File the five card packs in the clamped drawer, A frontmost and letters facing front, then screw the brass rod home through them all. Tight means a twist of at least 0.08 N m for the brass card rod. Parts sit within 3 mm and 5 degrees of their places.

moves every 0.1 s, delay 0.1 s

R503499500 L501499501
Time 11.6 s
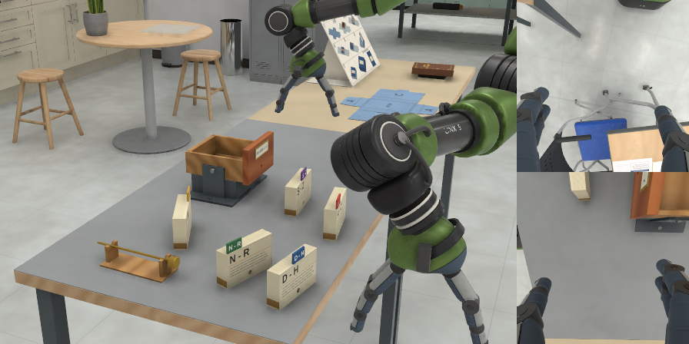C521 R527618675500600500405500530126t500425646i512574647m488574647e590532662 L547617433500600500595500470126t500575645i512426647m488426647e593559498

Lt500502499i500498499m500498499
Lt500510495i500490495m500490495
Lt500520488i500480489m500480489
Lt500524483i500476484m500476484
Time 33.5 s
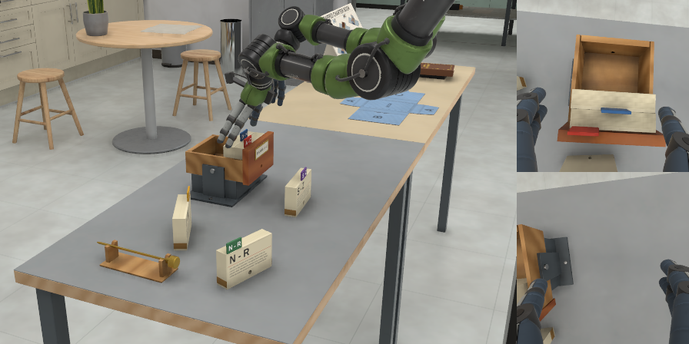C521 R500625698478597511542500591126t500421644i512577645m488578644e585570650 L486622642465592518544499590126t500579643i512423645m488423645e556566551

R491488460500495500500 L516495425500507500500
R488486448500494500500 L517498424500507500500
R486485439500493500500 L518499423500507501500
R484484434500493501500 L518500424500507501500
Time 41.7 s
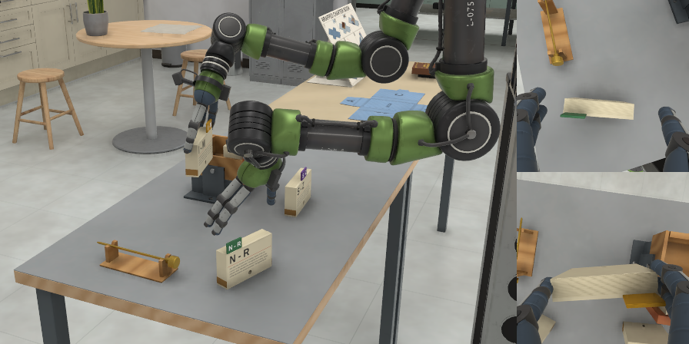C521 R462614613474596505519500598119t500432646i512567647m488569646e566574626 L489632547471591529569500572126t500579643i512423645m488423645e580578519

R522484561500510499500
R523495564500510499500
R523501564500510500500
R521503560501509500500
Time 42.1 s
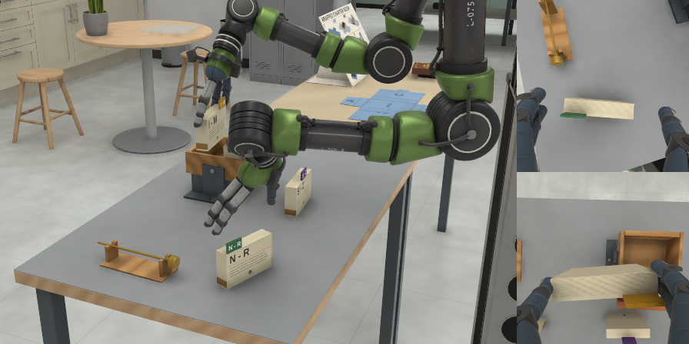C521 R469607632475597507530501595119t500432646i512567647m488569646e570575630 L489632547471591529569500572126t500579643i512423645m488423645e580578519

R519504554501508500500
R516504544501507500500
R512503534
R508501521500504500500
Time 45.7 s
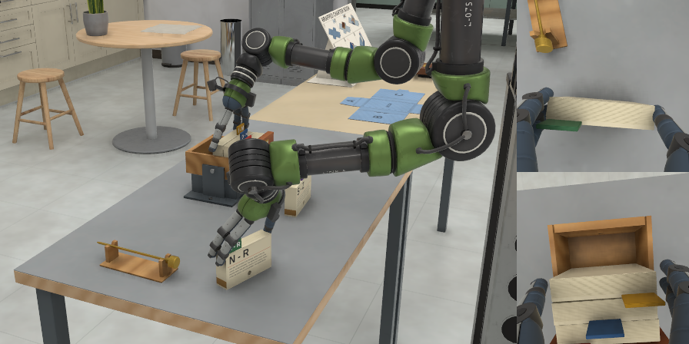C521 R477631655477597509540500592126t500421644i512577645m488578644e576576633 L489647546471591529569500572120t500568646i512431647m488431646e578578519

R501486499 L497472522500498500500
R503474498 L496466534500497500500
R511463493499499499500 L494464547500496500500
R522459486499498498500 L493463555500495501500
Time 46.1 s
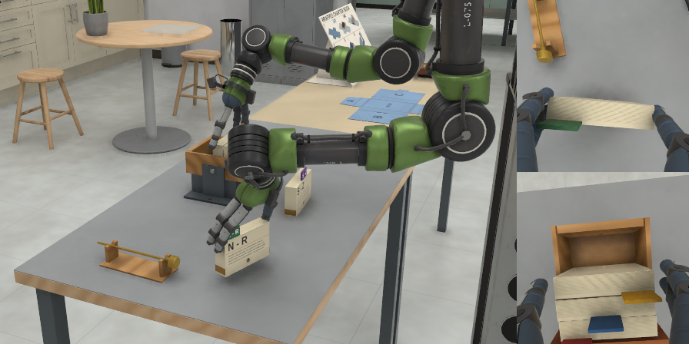C521 R476628655477597510540500592126t500421644i512577645m488578644e577576633 L488641551471592528568500573120t500568646i512431647m488431647e578578518

R537468476498498496500 L491463561500495501500
R550482467498498495500 L491463563501494501500
R558497462498498494500 L491464563501494500500
R561508460498498494500 L492464563501494500500
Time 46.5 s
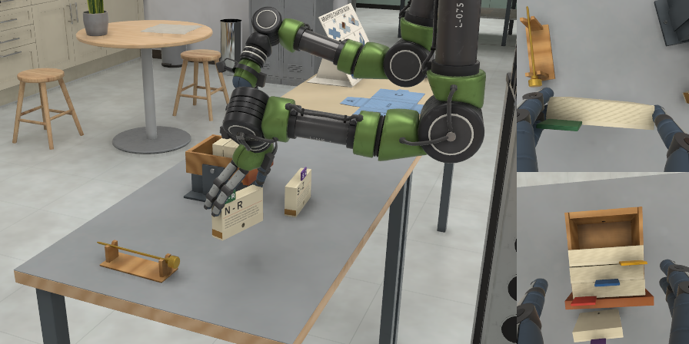C521 R488618648481598507538500593126t500421644i512577645m488578644e587578629 L485629571468592525563501577120t500568646i512431647m488431647e573578517

R560519461498498494500 L492464563501495500500
R557527462498498494500 L491463563501495500500
R553531465498498494500 L490463564501495500500
R547531469498498495500 L491464563501495500500
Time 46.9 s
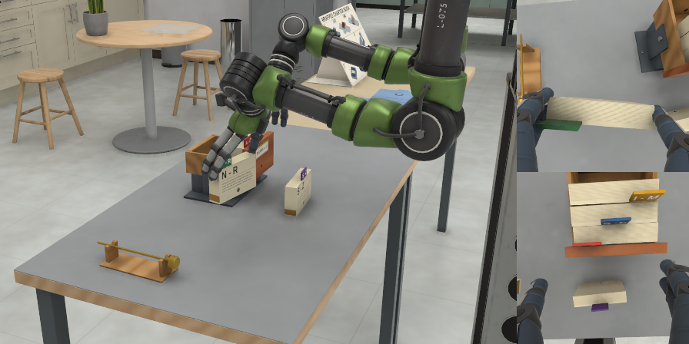C521 R506623635487599505536500593126t500421644i512577645m488578644e604578623 L482618591467592523559501581120t500568646i512431647m488431647e562578522

R539526475498498496500 L491464564501494500500
R531521480498499497500 L491464563501494500500
R520513487 L491464563500494500500
L491466564500495500500
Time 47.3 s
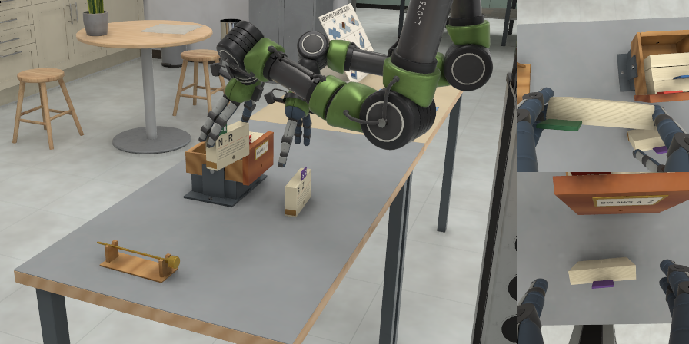C521 R517631628491599504534500594126t500421644i512577645m488578644e612577621 L479608608466592521554500584120t500568646i512431647m488431647e554577530

L491474566500495501500
L490484567501495501500
L490499567501495501500
L491511566501495500500
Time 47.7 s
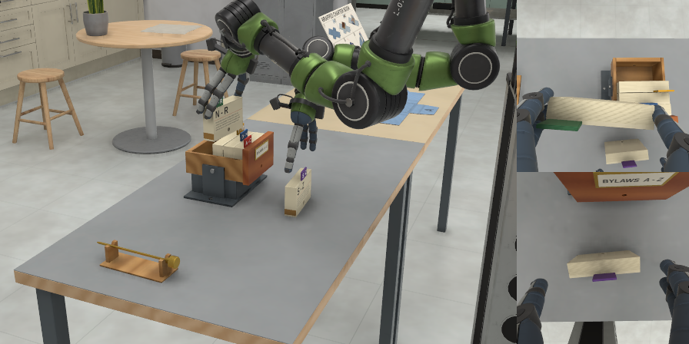C521 R520633627492600503534500594126t500421644i512577645m488578644e615576621 L475600629465592519549501587120t500568646i512431647m488431647e544572543

L492519561501495500500
L493521555501495500500
L494519544501496500500
L495515534501497501500
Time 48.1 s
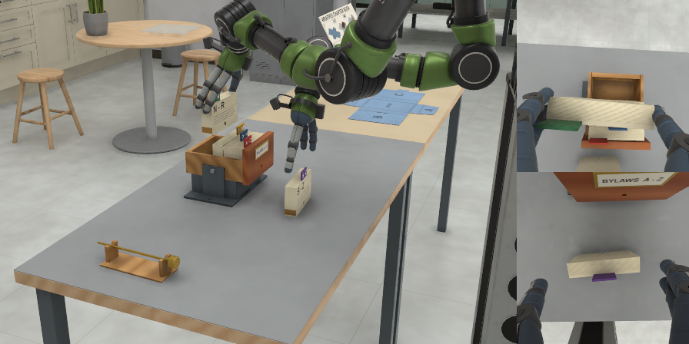C521 R520633627492600503534500594126t500421644i512577645m488578644e615576621 L472605649464592517544500590120t500568646i512431647m488431647e538565557

L497509520
L499504510
hold
L500499499500500500500
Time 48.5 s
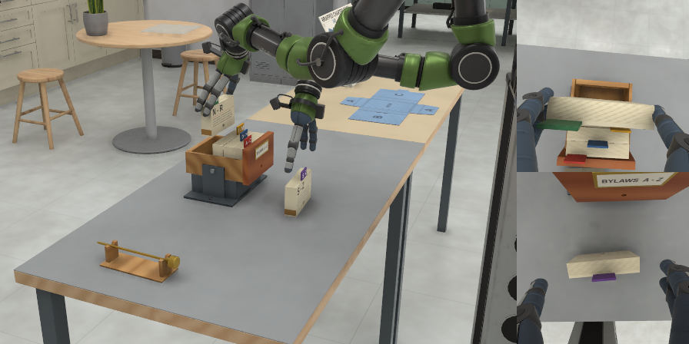C521 R520633627492600503534500594126t500421644i512577645m488578644e615576621 L470609658463591517541500591120t500568646i512431647m488431647e535560563

hold
hold
hold
hold
hold
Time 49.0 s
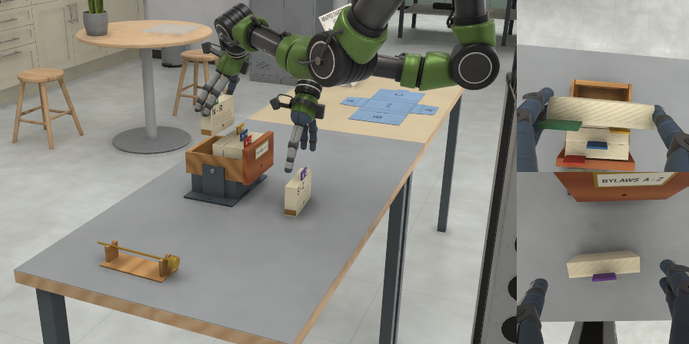C521 R520633627492600503534500594126t500421644i512577645m488578644e615576621 L470609658463591516541500591120t500568646i512431647m488431647e535560563

R501500498 L501498498
hold
hold
R501499498
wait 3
L501507498501499500500
L500515498502499500500
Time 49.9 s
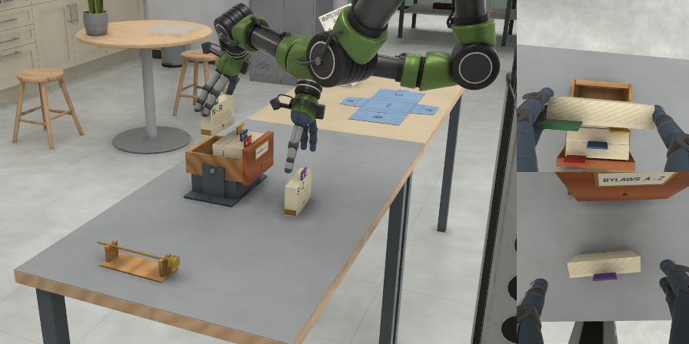C521 R520633626492600503534500594126t500421644i512577645m488578644e615576621 L470609658463591517541500591120t500568646i512431647m488431647e535560563

L500525498
L499529498
L500533498
R500501499 L501534498
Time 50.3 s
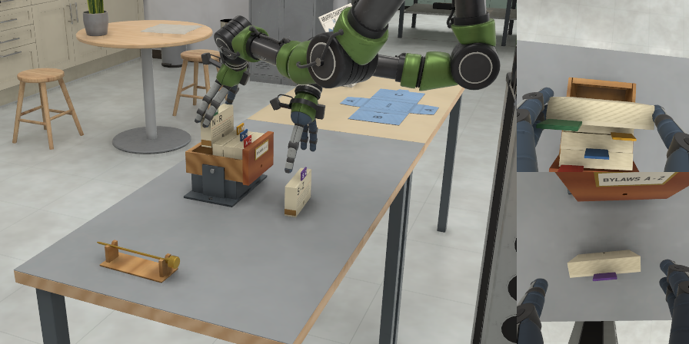C521 R520633626492600503534500594126t500421644i512577645m488578644e615576621 L470618658463591518540499591120t500568646i512431647m488431647e535561563

R500508500 L501534498
R500517500 L502531498
R500526500 L503524498
R500531500 L504517498
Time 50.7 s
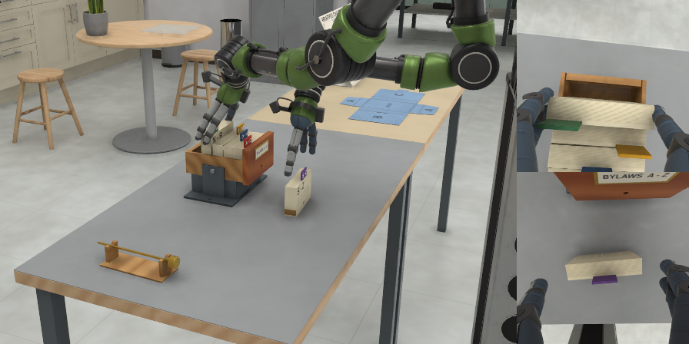C521 R520636627492600503534500594126t500421644i512577645m488578644e615576621 L470627658463591518540499591120t500568646i512432647m488431647e535560564

R500530500 L504510498
R501526499t500506502i500497502m500497502 L503505498t500487503i500513503m500514504
R501519499501499500500t500514502i500489502m500489503 Lt500496501i500504501m500505501
R501513499m500489502 Lt500501500i500499500m500499500
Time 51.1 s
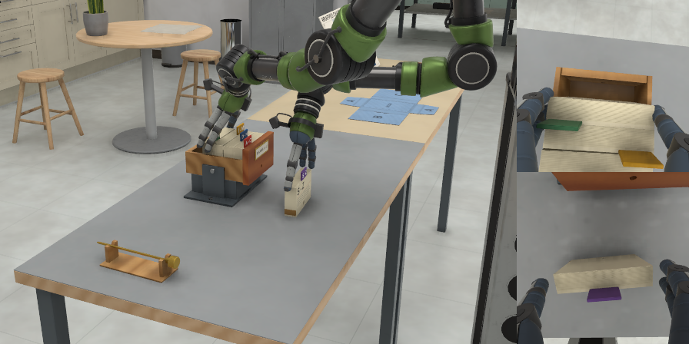C521 R520646627492600503534500594126t500427646i512574646m488575646e613577621 L471631658463591518540499591121t500569645i512431647m488431647e535560564

Rt500505500i500494501m500493501 Lt500502500i500498500m500498500
R501504499500500500500t500503501m500498501 L501496499t500502500i500497500m500497500
Rt500510504i500492503m500493503 L501488499t500503501i500496500m500496500
Rt500519505i500486504m500487504 L501477499t500508499i500493498m500493498
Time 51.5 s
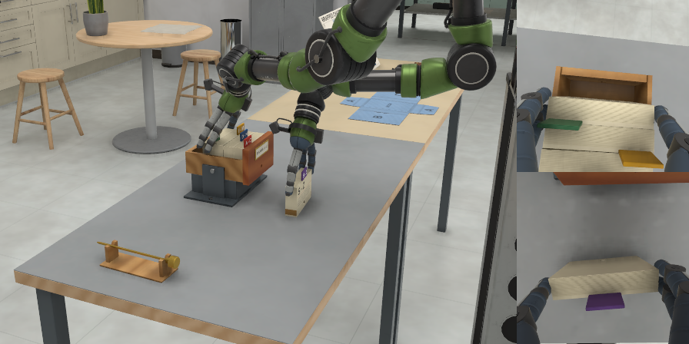C521 R520648627492600503534500594124t500430645i512571646m488571646e613577621 L471631658463591518540499591126t500572645i512428647m488427646e535560564

Rt500521504i500483504m500484504 L501464498t500506498i500496498m500493497
R500499499i500483504m500484504 L499457497t500495500i500505500m500506501
R500490500m500484504 L494463489500502501500t500486501i500513501m500512502
R500478500i500483504m500483504 L486474479500505501500t500489501i500511501m500511502
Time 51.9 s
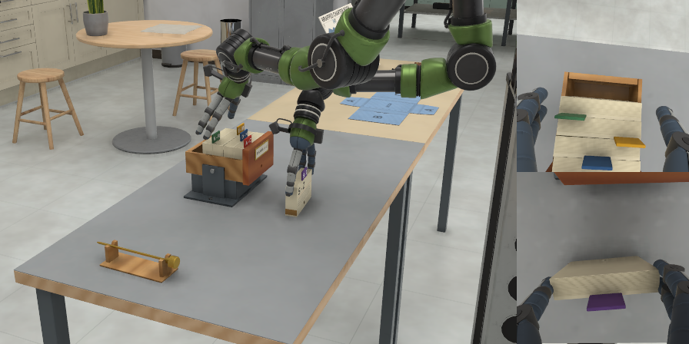C521 R520647627492600503534500594120t500433646i512570646m488570647e613577621 L471621657463591518541499591126t500574645i512427646m488425645e536561562

R497462502 L479484464501508502500t500488500i500513500m500512500
R493449503500501500500 L472487453502511503500t500488500i500512500m500512500
R484441509 L468486445504513505500t500488500i500512500m500512500
R474438514500502500500 L465486440506514506500t500488500i500512500m500512500
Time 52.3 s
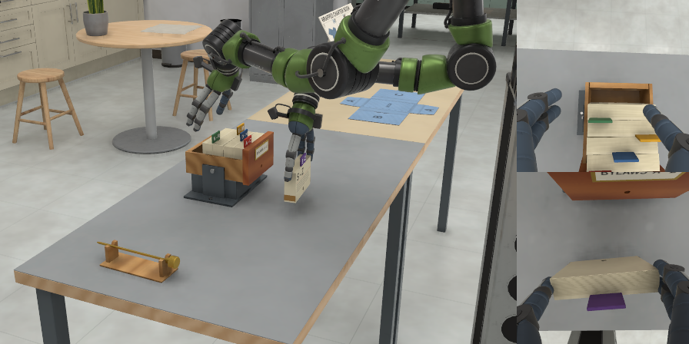C521 R518634628492600503534500594120t500433646i512570647m488570647e612577621 L463614645462590523550499587095t500556646i512445646m488443646e535565554

R466439520 L464485438507513507500t500488500i500512500m500512500
R461441523 L463485438508512508500t500488500i500512500m500512500
R459443525500502499500 L463486437509510509500t500488500i500512500m500512500
R459443526 L463486438510508509500t500488500i500512500m500512500
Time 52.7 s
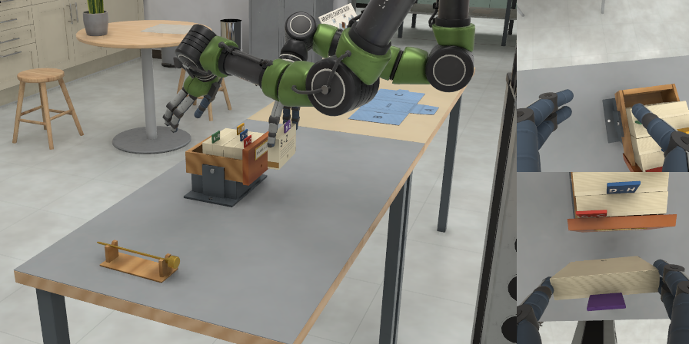C521 R506616635492600503536501593120t500433646i512570647m488570647e598578625 L451610626459584536562496579067t500542646i512459647m488457647e534569543

R457446527501502500500 L463486437511506510500t500489500i500511500m500512500
R455450528501502500500 L463486437511505511500t500495500i500505500m500505500
R449461531 L463487437511503513500t500496500i500504500m500505500
R444473534500502500500 L464487437512502513500m500501500
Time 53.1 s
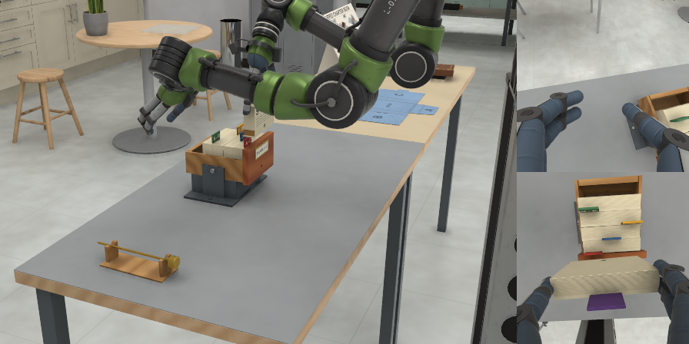C521 R494602642492600503538500593120t500433646i512570647m488570647e584578630 L440606609454575547567494574049t500533646i512468647m488466647e533570535

R441489536500502500500 L464488437512501514500t500492498i500506499m500506499
R441502536 L464487438513499515500t500498500i500501500m500501500
R448516533 L464487438513498516500t500501500m500502500
R456526528501501501500 L464486439513496517500
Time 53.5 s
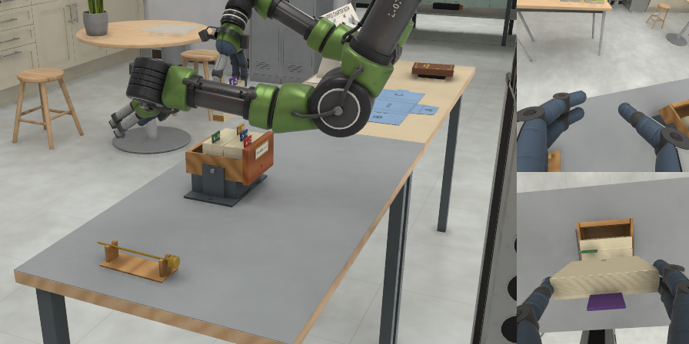C521 R473599655493600503539500592120t500433646i512570647m488570647e561571639 L427601588443558558568495573042t500529645i512471646m488469646e532571526

R468529520 L463486439513495518500
R477527514501501501500 L464486440512493518500
R487518508 L466487443511493517500
R495510504500501501500 L470489449509492516500
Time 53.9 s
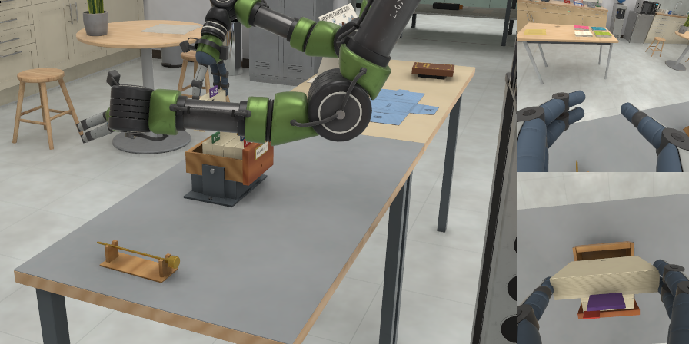C521 R464608660493600504540500592120t500433646i512570647m488570647e554568642 L415597569430538560565497576044t500531645i512470647m488470646e529570520

L476491457507493513500
L482493467505494510500
R501499500 L490495479503496506500
hold
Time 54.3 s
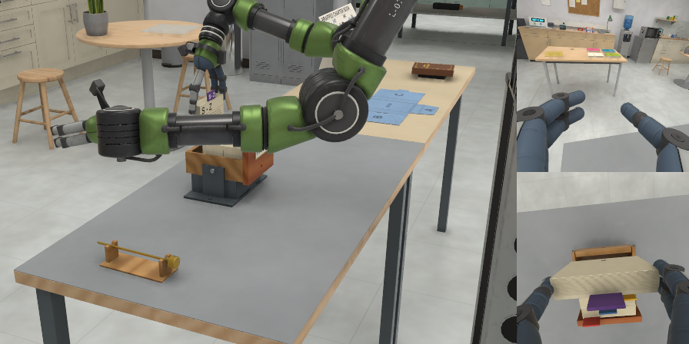C521 R463609661492600503541500591120t500433646i512570647m488570647e554568642 L408594557422525558560500580044t500531645i512470647m488470646e527569516

L499498496
hold
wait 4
R502498501 L502499501
hold
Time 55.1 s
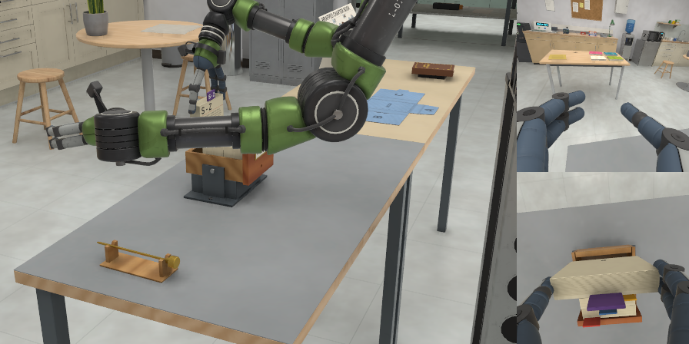C521 R463609661492600503541500591120t500433646i512570647m488570647e554568643 L407594556422524557559500581044t500531645i512470647m488470646e527569516

hold
hold
L502499500
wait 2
R500508499
R499516499
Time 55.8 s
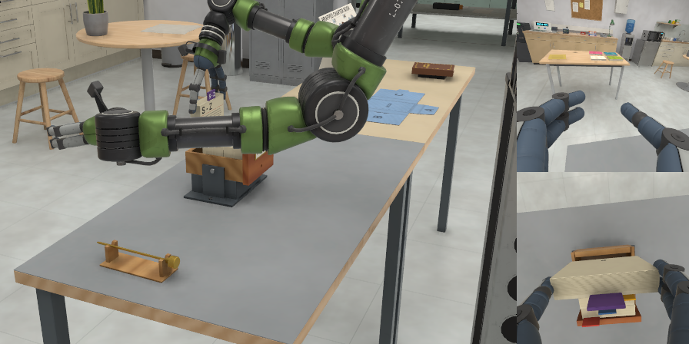C521 R463609661492600503541500591120t500433646i512570647m488570647e554568643 L408594557422524557559500581044t500531645i512470647m488470646e527569516

R501521498t500518503i500482504
R504520498
R505516498
R505513498
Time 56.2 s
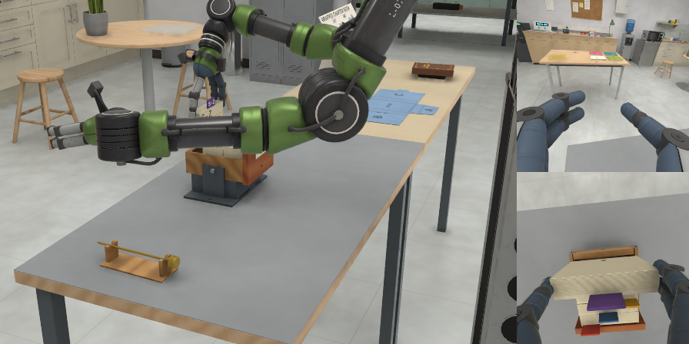C521 R463614661492600503541500591120t500433646i512570647m488570647e555568642 L408594557422524557559500581044t500531645i512470647m488470646e527569516

R503513499
R502515499
R501520499
R501524500
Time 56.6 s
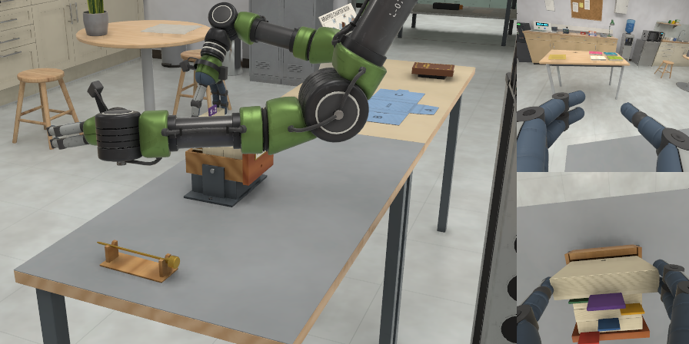C521 R464620660492600503541500591120t500433646i512569647m488570647e556569642 L408594557422524557559500581044t500531645i512470647m488470646e527569516

R501526500
R501524500
R501519500
R501514500
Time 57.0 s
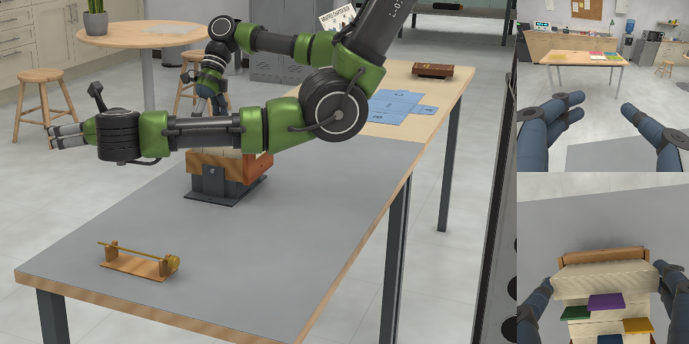C521 R464627660492600503541500591120t500433646i512569647m488570647e556569642 L408594557422524557559500581044t500531645i512470647m488470646e527569516

R501509500
Rt500513503i500486503m500488503
Rt500504501i500495501m500496501
Rt500499500i500501500m500501500
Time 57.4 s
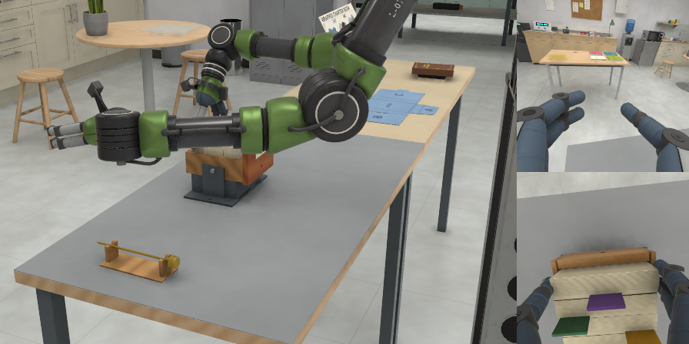C521 R464632660492600503541500591120t500433646i512569647m488570647e556568642 L408594557422524557559500581044t500531645i512470647m488470646e527569516

Rt500498500i500502500m500502500
Rt500498500i500503500m500503500
Rt500497501i500504500m500504500
Rt500491498i500507498m500507497
Rt500493498i500504499m500504498
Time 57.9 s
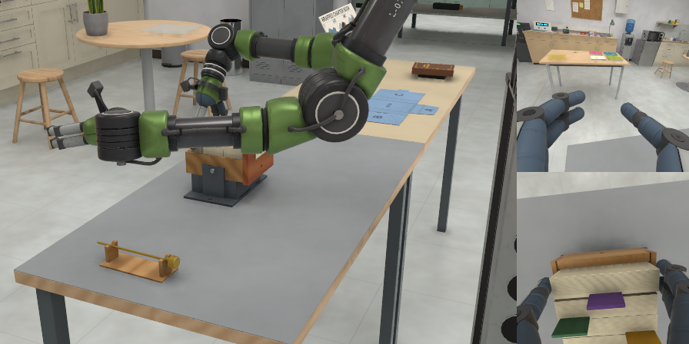C521 R464631660492600503541500591126t500428645i512575646m488575646e556568642 L408594557422524557559500581044t500531645i512470647m488470646e527569516

Rm500501499
hold
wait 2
R501497500
R502488501
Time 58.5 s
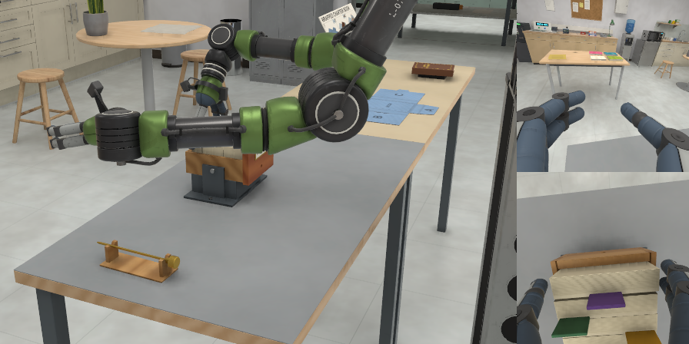C521 R464631660492600503541500591126t500422643i512578645m488577645e556568642 L408594557422524557559500581044t500531645i512470647m488470646e527569516

R502476505
R504464515
R507457526
R510457541
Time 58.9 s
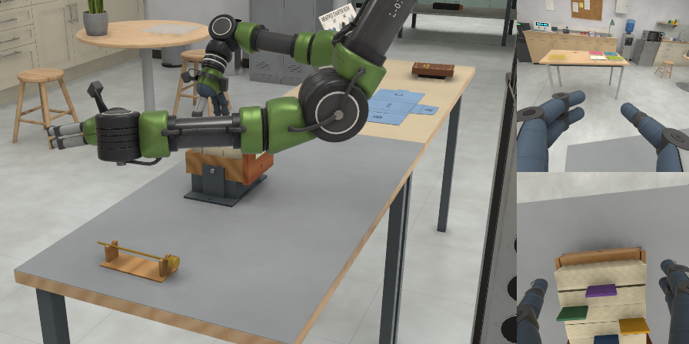C521 R464623664492600504541500591126t500422643i512578645m488577645e556568643 L408594557422524557559500581044t500531645i512470647m488470646e527569516

R512461552500500499500
R514464559
R514465562
R515466563
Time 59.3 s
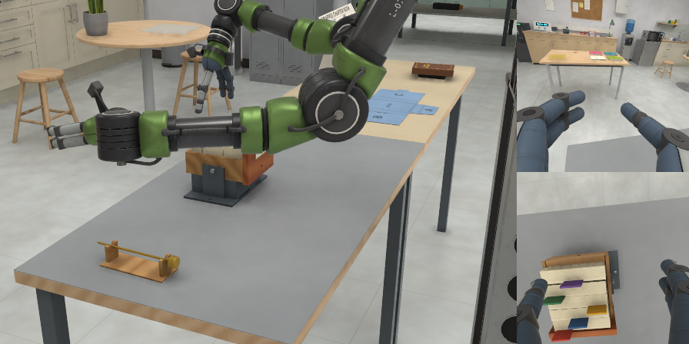C521 R468611681492600503541500591126t500421643i512578645m488577645e554565651 L408594557422524557559500581044t500531645i512470647m488470646e527569516

R515466563
R515466563
R514467562
R514469558
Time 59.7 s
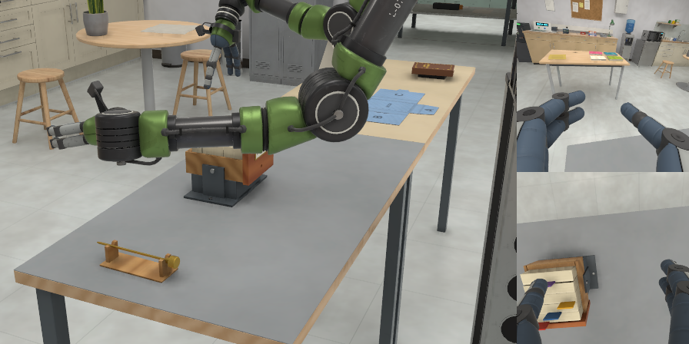C521 R472602698492600503541500591126t500421643i512578645m488577645e551561659 L408594557422524557559500581044t500531645i512470647m488470646e527569516

R512472553
R511476543
R508481534
R506487521
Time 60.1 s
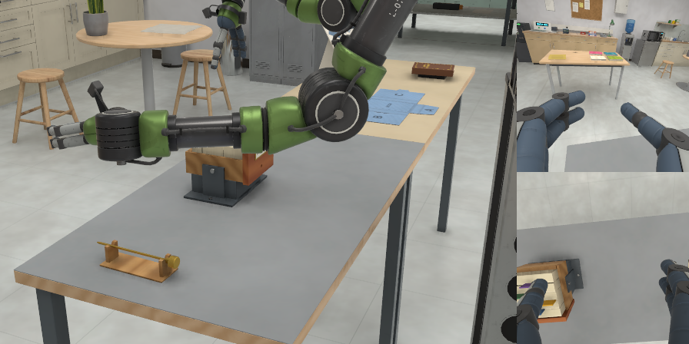C521 R475594714493600503541500591126t500422643i512578645m488577645e549554669 L408594557422524557559500581044t500531645i512470647m488470646e527569516

hold
hold
hold
hold
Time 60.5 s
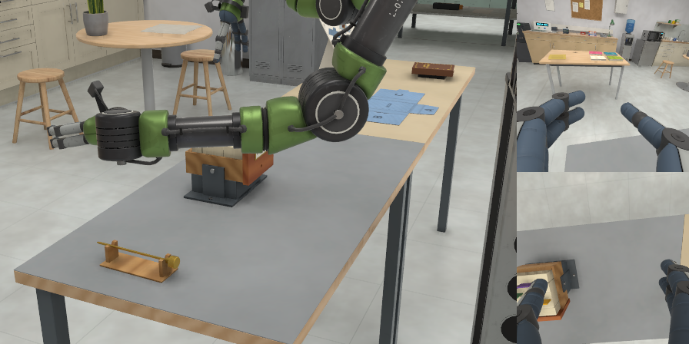C521 R476591719493600503541500591126t500421643i512578645m488577645e548551673 L408594557422524557559500581044t500531645i512470647m488470646e527569516

hold
hold
hold
R501499498
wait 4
B497499501
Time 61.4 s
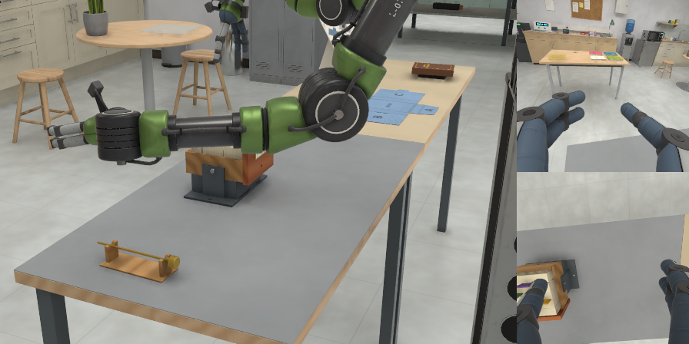C521 R476591718493600503541500591126t500421643i512578645m488577645e548551673 L408594557422524557559500581044t500531645i512470647m488470646e527569516

B489495505
R502499499 B476489511
B463483517
B453479522
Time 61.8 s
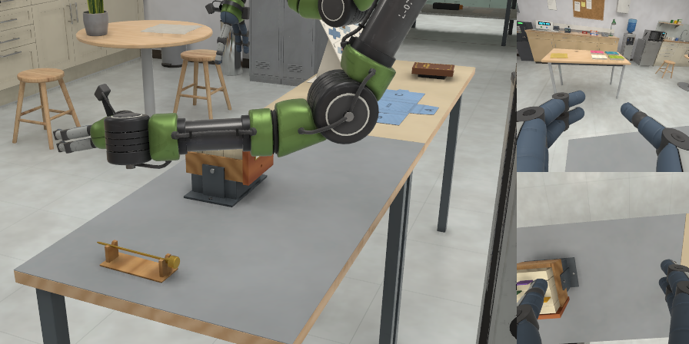C521 R479592716493600503538499592126t500421643i512578645m488577645e555552673 L416595553420525555557499582044t500531645i512470647m488470646e538569516

B446475525
B442473526
B441472527
B444474526
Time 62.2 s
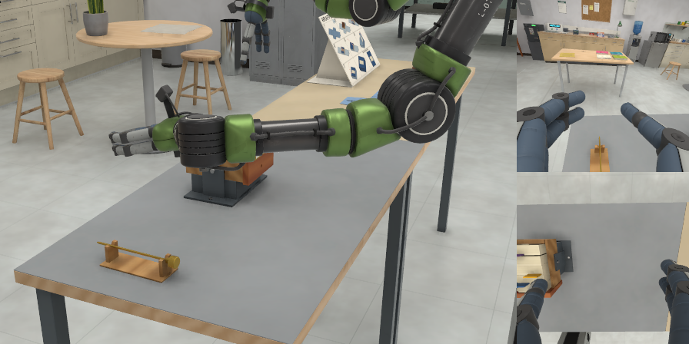C521 R496591712492600503531500595126t500421643i512578645m488577645e572551674 L445594545416524549550500586044t500531645i512470647m488470646e567569516

B449476524
B457480520
B467485516
B479491510
